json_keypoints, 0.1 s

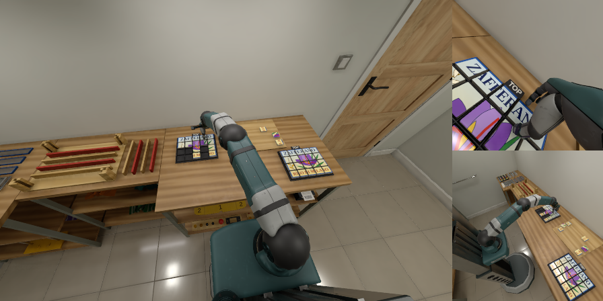R 777 212 34, -13 7 -99, 99 12 -12, 30, tips 14 16 124, 15 77 125, 7 45 62. Base. Head -8 51. Camera 15 162 796, 62 -9 -78, -14 -99 0
{"arm": {"points": [793.2, 203.8, 152.4, 753.0, 209.5, 36.8, 801.9, 215.4, 30.7], "thumb": [14.4, 16.2, 124.3], "index": [14.9, 77.0, 125.5], "middle": [6.7, 44.7, 62.5]}, "base": [0.0, 0.0, 0.000], "head": [-0.141, 0.891]}

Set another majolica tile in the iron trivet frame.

{"arm": {"points": [793.1, 203.8, 152.4, 752.4, 209.4, 36.9, 802.4, 215.5, 30.7], "thumb": [14.4, 15.6, 124.3], "index": [14.9, 78.6, 125.5], "middle": [6.7, 43.7, 67.5]}, "head": [-0.141, 0.890]}
